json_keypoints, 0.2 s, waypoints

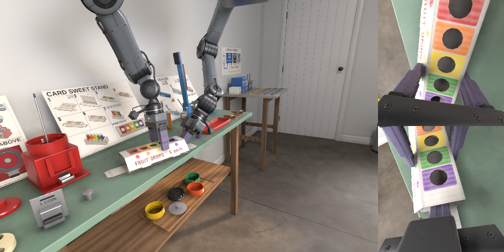R 242 94 871, 44 56 -70, 78 -63 -1, 0. L 295 163 897, -11 8 -99, 80 -59 -14, 69. Base. Camera -29 788 1176, 30 -91 -29, -95 -29 -6
{"right": {"points": [188.5, 27.3, 954.7, 234.1, 100.7, 870.8, 249.7, 88.1, 870.6]}, "left": {"points": [308.4, 152.6, 1016.1, 330.3, 136.7, 891.1, 259.7, 188.7, 903.5]}, "base": [0.0, 0.0, 0.000]}

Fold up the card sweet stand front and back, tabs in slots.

{"right": {"points": [189.8, 28.1, 947.1, 233.7, 98.9, 860.1, 249.5, 86.0, 860.0]}, "left": {"points": [308.2, 152.7, 1016.3, 335.5, 133.1, 891.0, 256.7, 191.1, 903.6]}, "base": [0.1, 0.0, 0.000]}
